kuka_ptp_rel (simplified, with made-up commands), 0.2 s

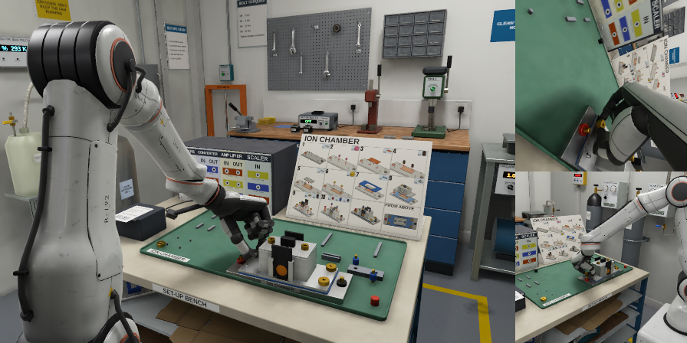R joints -17 12 119 -78 49 45, 600 3 30, -7 -53 -84, 100 -7 -4, 6, tips 20 47 155, 26 85 154, 9 64 89, -15 61 79, -31 60 72. Torso joints 439. Base. Camera -169 -343 491, 88 40 -27, 40 -91 -3

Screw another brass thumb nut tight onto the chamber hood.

PTP_REL {A1 -0.03, A2 0.06, A3 -0.05, A4 -0.01, A5 0.02, A6 0.03}
GRIP(0.0)
SET_thumb({thumb_x -2.5, thumb_y -10.3, thumb_z 4.7})
SET_index({index_x -1.3, index_y 6.3, index_z 2.6})
